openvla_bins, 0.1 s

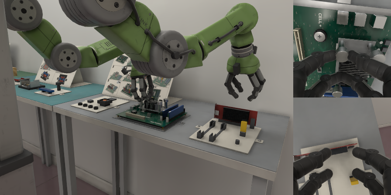R 335 -15 762, 29 80 52, 71 19 -68, 30, tips 18 -23 147, 18 23 147, -18 23 147, -18 -23 147. L -7 1 945, 17 98 14, 51 -21 84, 12, tips 19 14 144, 18 -14 145, -18 -5 144, -18 4 145. Base. Camera 1192, 1 -97 -25

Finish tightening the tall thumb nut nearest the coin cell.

128 128 128 128 128 128 60 128 128 128 128 128 128 128 128 128 128 128 128 127 128 127 127 155 135 0 128 128 128 128 128 128 128 128 128 128 128 128 128 128 128
